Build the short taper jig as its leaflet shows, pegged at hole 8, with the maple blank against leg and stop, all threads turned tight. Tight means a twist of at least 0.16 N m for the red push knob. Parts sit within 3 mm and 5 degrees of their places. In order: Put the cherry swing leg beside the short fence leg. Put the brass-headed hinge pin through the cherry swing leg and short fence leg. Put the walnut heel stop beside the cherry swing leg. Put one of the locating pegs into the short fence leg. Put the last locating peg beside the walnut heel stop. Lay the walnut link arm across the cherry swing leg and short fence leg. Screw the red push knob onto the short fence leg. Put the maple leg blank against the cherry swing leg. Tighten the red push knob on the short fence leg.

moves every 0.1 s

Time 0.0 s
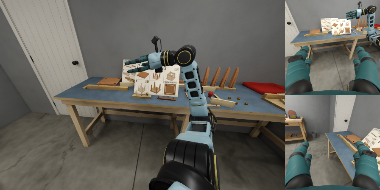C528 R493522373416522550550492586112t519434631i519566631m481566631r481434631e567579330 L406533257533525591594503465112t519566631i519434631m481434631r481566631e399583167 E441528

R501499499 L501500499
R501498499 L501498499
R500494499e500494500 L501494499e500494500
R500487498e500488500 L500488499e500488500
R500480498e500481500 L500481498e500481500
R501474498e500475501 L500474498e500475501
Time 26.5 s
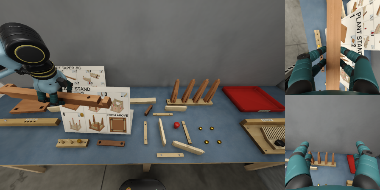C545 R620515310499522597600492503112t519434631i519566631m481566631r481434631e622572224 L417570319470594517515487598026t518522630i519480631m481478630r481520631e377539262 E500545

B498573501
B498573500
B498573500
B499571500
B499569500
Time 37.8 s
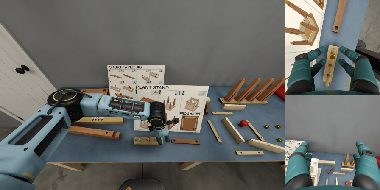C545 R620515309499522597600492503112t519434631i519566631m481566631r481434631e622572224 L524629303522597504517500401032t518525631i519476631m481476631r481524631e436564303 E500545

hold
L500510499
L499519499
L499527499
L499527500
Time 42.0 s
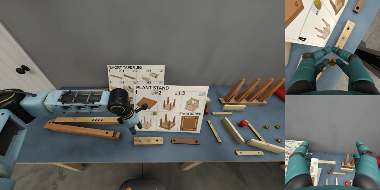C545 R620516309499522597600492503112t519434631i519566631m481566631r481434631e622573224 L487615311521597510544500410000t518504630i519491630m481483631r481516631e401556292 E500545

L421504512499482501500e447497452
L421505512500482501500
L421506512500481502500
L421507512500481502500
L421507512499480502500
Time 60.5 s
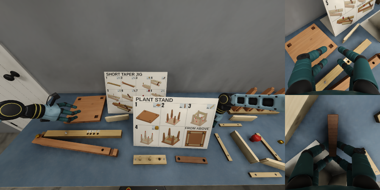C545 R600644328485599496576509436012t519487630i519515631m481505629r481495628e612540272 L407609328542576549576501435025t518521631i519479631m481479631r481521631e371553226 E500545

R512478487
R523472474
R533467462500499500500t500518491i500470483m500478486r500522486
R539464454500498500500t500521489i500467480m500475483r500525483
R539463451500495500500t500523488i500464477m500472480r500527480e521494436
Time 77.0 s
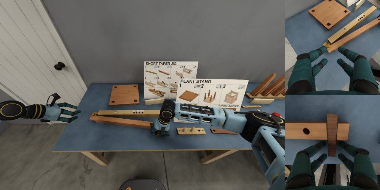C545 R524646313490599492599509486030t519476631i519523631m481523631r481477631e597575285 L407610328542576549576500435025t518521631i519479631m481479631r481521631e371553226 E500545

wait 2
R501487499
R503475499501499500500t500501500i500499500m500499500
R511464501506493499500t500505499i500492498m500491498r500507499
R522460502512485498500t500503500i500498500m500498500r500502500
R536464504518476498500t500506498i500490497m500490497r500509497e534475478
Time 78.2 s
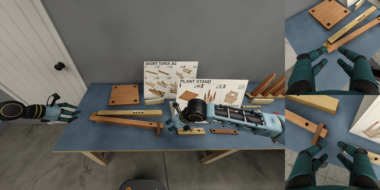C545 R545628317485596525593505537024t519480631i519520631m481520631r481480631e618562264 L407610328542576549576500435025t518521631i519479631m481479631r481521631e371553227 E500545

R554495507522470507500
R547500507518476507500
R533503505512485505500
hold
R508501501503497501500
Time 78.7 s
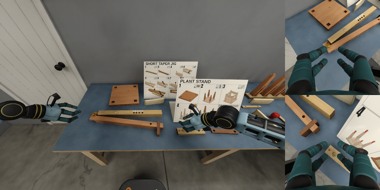C545 R561627319468587538577501563024t519480631i519520631m481520631r481480631e625557242 L407610328542576549576501435025t518521631i519479631m481479631r481521631e370553227 E500545

hold
hold
hold
R500508499
R500517499
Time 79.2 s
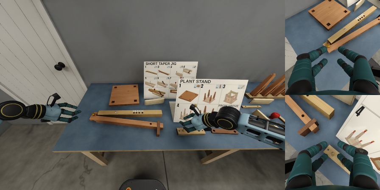C545 R561628320467586538577501564024t519480631i519520631m481520631r481480631e625557242 L407610328542576549576501435025t518521631i519479631m481479631r481521631e371553227 E500545

R499523499501500499500
R499523499
R499517499
hold
hold
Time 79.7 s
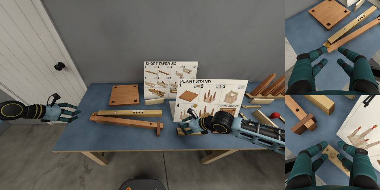C545 R561635319468586539577499564024t519480631i519520631m481520631r481480631e625559244 L407610328542576549576501435025t518521631i519479631m481479631r481521631e371553227 E500545

Rt500506500i500494500m500495500r500505500
hold
Rt500506500i500494500m500494500r500505500
Rt500506500i500494500m500494500r500505500
Rt500506500i500494500m500494500r500505500
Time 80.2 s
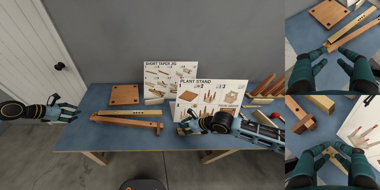C545 R561636319468586539577499564008t519488631i519513631m481513631r481486631e625559244 L407610328542576549576501435025t518521631i519479631m481479631r481521631e371553227 E500545

Rt500506500i500494500m500494500r500505500
Rt500506500i500494500m500499500r500501500
Rt500505500i500494500r500500499
Rt500503498i500496498m500493497r500506498
Rt500508495i500487492m500483492r500516493
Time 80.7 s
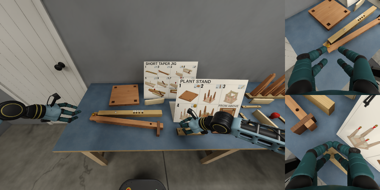C545 R561635320468586539577499564000t519494631i519507631m481511631r481487631e625559244 L407610328542576549576501435025t518521631i519479631m481479631r481521631e371553227 E500545

Rt500503498i500495497m500491497r500508498
Rt500501499i500497498m500494498r500506498
Ri500498499
Rt500501499
hold
hold
Ri500497499
hold
R501499500
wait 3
R500492499
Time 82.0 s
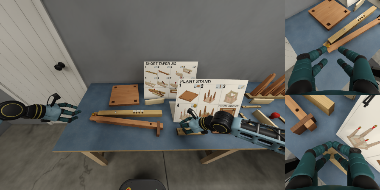C545 R561635320468586539577499564000t519494630i519507631m481511631r481487631e625559244 L407610328542576549576501435025t518521631i519479631m481479631r481521631e371553227 E500545

R500485499
R500477499
R498473499
R488469504
R474468510
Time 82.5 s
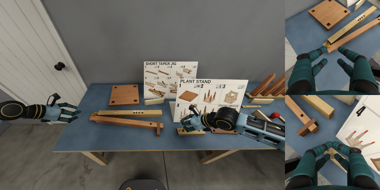C545 R560627320468586539577499564000t519494630i519507631m481511631r481487631e625557242 L407610328542576549576501435025t518521631i519479631m481479631r481521631e371553227 E500545

R458474517499500500500
R446482522e483509556
R439490525e474513565
R435495526500500499500e468513567
R434498526e462512565
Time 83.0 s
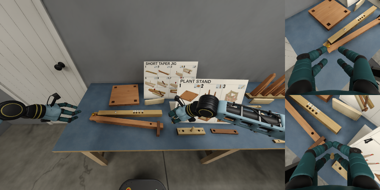C545 R541620329469587538577500564000t519494630i519507631m481511631r481487631e619561262 L407610328542576549576501435025t518521631i519479631m481479631r481521631e371553227 E500545

R433500526500500500500
R433500526500500500500
R433500526500500500500
R433500526
R433501526500500500500e440506542
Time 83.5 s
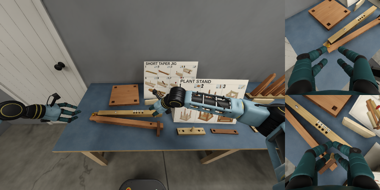C545 R515621340470588537577500564000t519494630i519507631m481511631r481487631e600565285 L407610328542576549576501435025t518521631i519479631m481479631r481521631e371553226 E500545

R434501526
R436503525
R443508522
R454512517501500500500
R470511511
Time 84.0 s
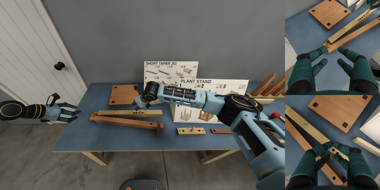C545 R492623350470588536577500564000t519494630i519507631m481511631r481487631e577567297 L407610328542576549576500435025t518521631i519479631m481479631r481521631e371553226 E500545

hold
hold
hold
hold
hold
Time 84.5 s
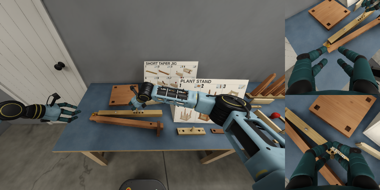C545 R488624352470588537577499564000t519494630i519507631m481511631r481487631e573569298 L407610328542576549576501435025t518521631i519479631m481479631r481521631e371553226 E500545

R500502500501500502500
R499504501501500503500
R500506501501500503500
R501507501501500502500
R501506500
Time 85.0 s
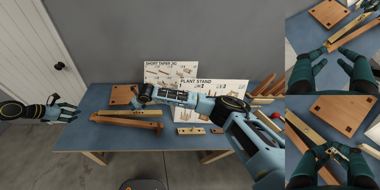C545 R487626352468587537577501564000t519494630i519507631m481511631r481487631e573570297 L407610328542576549576500435025t518521631i519479631m481479631r481521631e371553226 E500545

R501505500
R501504499
R501504499
hold
hold
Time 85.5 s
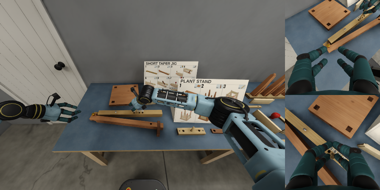C545 R487628352468587538577501564000t519494630i519507631m481511631r481487631e573571297 L407610328542576549576500435025t518521631i519479631m481479631r481521631e371553226 E500545

hold
hold
R501505498e499499500
R501510498
R501514498
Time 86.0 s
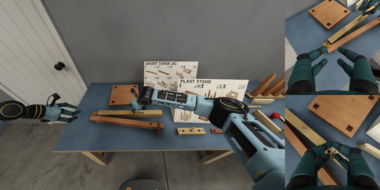C545 R487630352468587538577501564000t519494630i519507631m481511631r481487631e573571297 L407610328542576549576500435025t518521631i519479631m481479631r481521631e371553226 E500545

R501514498
R501510498
R501505499
hold
hold
hold
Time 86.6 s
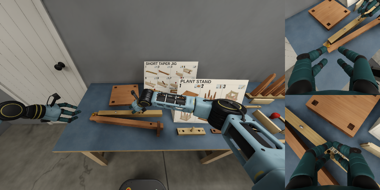C545 R487634352468587538577501564000t519494630i519507631m481511631r481487631e572573297 L407610328542576549576500435025t518521631i519479631m481479631r481521631e371553226 E500545

Rr500506498
Rt500498500i500501499m500497498r500503498
Rt500492500i500507500m500503499r500497499
Rt500488501i500512501m500508500r500494500
Rt500490501m500508500r500493500
Rr500495500
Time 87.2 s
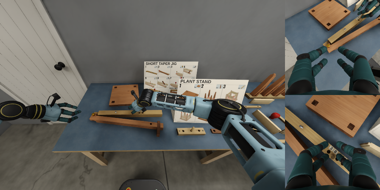C545 R487634352468587538577501564019t519482631i519517631m481518631r481482631e573573297 L407610328542576549576500435025t518521631i519479631m481479631r481521631e371553226 E500545

Ri500503500m500502500r500498500
Rt500499500
hold
hold
R501486499
R503473498t500499500i500501500m500501500r500499500
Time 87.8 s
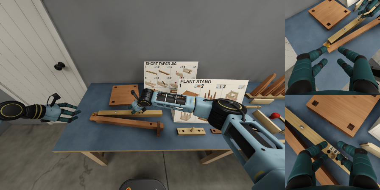C545 R487632352468587538577501564023t519481631i519519631m481519631r481480631e573573297 L407610328542576549576500435025t518521631i519479631m481479631r481521631e371553226 E500545

R514464494
R528464489e531481496
R545473483
R558482479
R566492476500500500500
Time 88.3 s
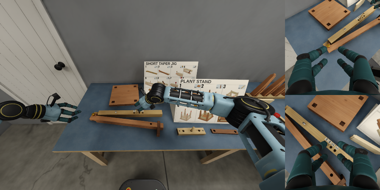C545 R501621347467586538577500564024t519480631i519520631m481520631r481480631e585567294 L408610328542576549576500435025t518521631i519479631m481479631r481521631e371553226 E500545

R569498474
R569502474e558493460
R569503473e555491455
R569504473e551489451
R570504473
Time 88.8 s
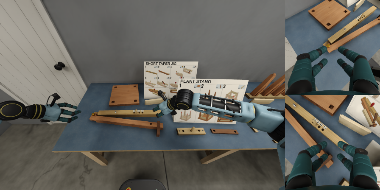C545 R527621337467586539577500564024t519480631i519520631m481520631r481479631e608564278 L407610328542576549576500435025t518521631i519479631m481479631r481521631e371553226 E500545

R570504473
R570504473
R570503474
R570504474
R570505474
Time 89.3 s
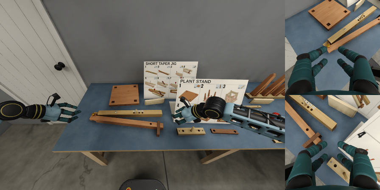C545 R553623327467586539577500564024t519480631i519520631m481520631r481479631e622560254 L407610328542576549576500435025t518521631i519479631m481479631r481521631e371553227 E500545

R568506474
R560510477
R549514481
R532512488
R518508493
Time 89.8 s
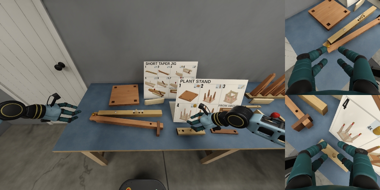C545 R573627320467586538577501564024t519480631i519520631m481520631r481479631e625554236 L407610328542576549576501435025t518521631i519479631m481479631r481521631e370553227 E500545

hold
R502501498501500500500
hold
hold
hold
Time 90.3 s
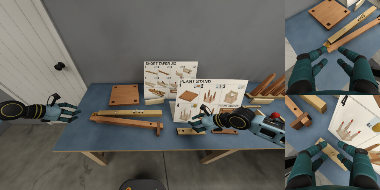C545 R574628319467586539577500564024t519480631i519520631m481520631r481479631e626554234 L407610328542576549576501435025t518521631i519479631m481479631r481521631e371553227 E500545

R500508500500500499500
R500516500
R500522500
R500522500
R501516499
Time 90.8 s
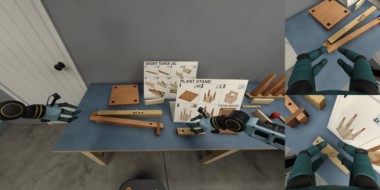C545 R574634319468586539577500564024t519480631i519520631m481520631r481479631e625555236 L407610328542576549576501435025t518521631i519479631m481479631r481521631e371553227 E500545

R500509499499500500500
hold
Rt500505500i500494500m500495500r500505500
hold
Rt500505500m500495500r500505500
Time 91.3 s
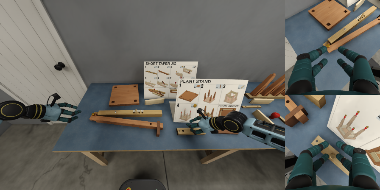C545 R574636319468587538577500564016t519484631i519516631m481517631r481483631e625556238 L407610328542576549576501435025t518521631i519479631m481479631r481521631e371553227 E500545

Rt500506500i500494500m500495500r500505500
Rt500505500i500494500m500495500r500505500
Rt500506500i500494500m500495500r500505500
Rt500506500i500494500m500495500r500505500
Rt500506500i500494500m500500499r500499500
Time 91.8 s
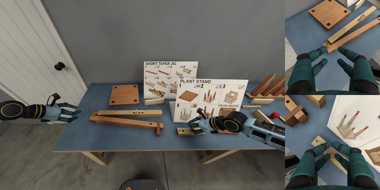C545 R574635319468587538577500564000t519493631i519508631m481512632r481487632e625556238 L407610328542576549576501435025t518521631i519479631m481479631r481521631e371553227 E500545

Rt500502499i500496498m500495498r500505498
Rt500507495i500488493m500485493r500515493
Rt500501498i500496497m500493497r500507497
Rm500494498r500505498
Ri500498499
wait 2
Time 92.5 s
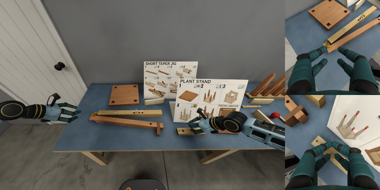C545 R574636319468587538577500564000t519493630i519506630m481512631r481488631e625556238 L407610328542576549576501435025t518521631i519479631m481479631r481521631e371553227 E500545

R500492499
R500485499
R500477499
R497472499
R485468502
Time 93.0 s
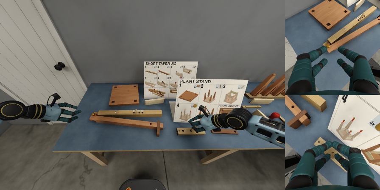C545 R573629320468587538577500564000t519493630i519506630m481512631r481488631e625554236 L407610328542576549576501435025t518521631i519479631m481479631r481521631e370553227 E500545

R469468504500500499500
R450474507
R437483509499500498500
R428491510e486514561
R424496511499500499500e478515569
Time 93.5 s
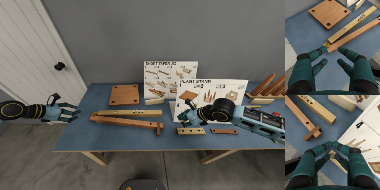C545 R553621323470588537577500564000t519493630i519506630m481512631r481488631e624558248 L407610328542576549576501435025t518521631i519479631m481479631r481521631e371553227 E500545

R424499511499500498500
R424500510
R423501510499500498500
R424502509
R432508508
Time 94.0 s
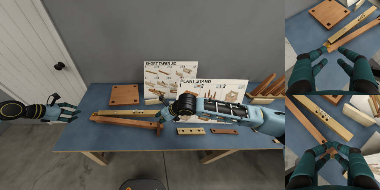C545 R523621328472590535577499564000t519493630i519506630m481512631r481488631e610564275 L407610328542576549576501435025t518521631i519479631m481479631r481521631e371553227 E500545

R444512506500500500500e455512540
R464511504e470509524
R481507501
hold
hold
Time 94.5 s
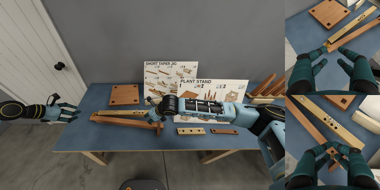C545 R511625330472590535577499564000t519493630i519506630m481512631r481488631e599567286 L407610328542576549576501435025t518521631i519479631m481479631r481521631e371553226 E500545

hold
hold
R500502501
R500504501500500499500
R500506501
R501507500
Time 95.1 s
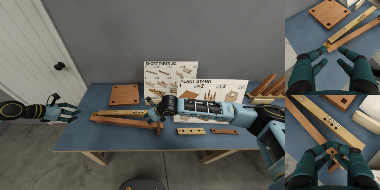C545 R511626330473590535577498564000t519493630i519506630m481512631r481488631e598568286 L407610328542576549576500435025t518521631i519479631m481479631r481521631e371553227 E500545

R501506499
R501506499
R501505499
R501504499
hold
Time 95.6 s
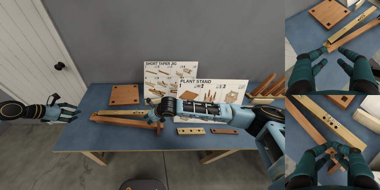C545 R511628330473590535577498564000t519493630i519506630m481512631r481488631e598569286 L407610328542576549576500435025t518521631i519479631m481479631r481521631e371553226 E500545

hold
R501499498
R501496498500500501500
R502492497
R503489497
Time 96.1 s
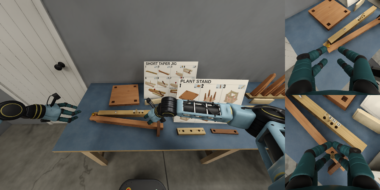C545 R511628330473590535577499564000t519493630i519506630m481512631r481488631e598569286 L407610328542576549576500435025t518521631i519479631m481479631r481521631e371553226 E500545

R503490497
hold
hold
hold
hold
R501501500502500503500
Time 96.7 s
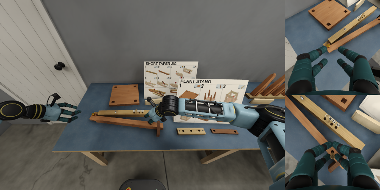C545 R511625330472590535577499564000t519493630i519506630m481512631r481488631e599568285 L407610328542576549576500435025t518521631i519479631m481479631r481521631e371553226 E500545

R500503501503500505500
R500505500
R500505500502500503500
R501505499
R501505499
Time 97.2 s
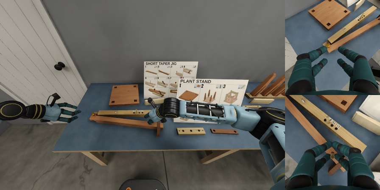C545 R511627330468587537577500564000t519493630i519506630m481512631r481488631e600570284 L407610328542576549576500435025t518521631i519479631m481479631r481521631e371553227 E500545

R501504499
R501504499
hold
hold
hold
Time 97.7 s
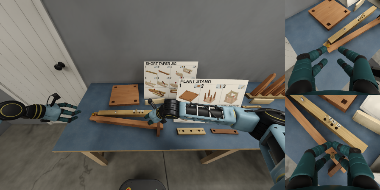C545 R511628330468587537577500564000t519493630i519506630m481512631r481488631e600570284 L407610328542576549576500435025t518521631i519479631m481479631r481521631e371553227 E500545

hold
hold
hold
R501504499
R500509499
R500514499
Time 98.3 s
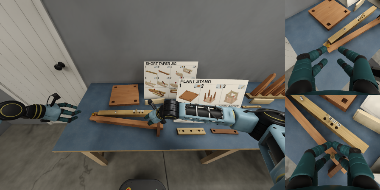C545 R511630330468587537577500564000t519493630i519506630m481512631r481488631e600571284 L407610328542576549576500435025t518521631i519479631m481479631r481521631e371553227 E500545

R500515500
R501511499e497502501
R501506499
hold
hold
hold
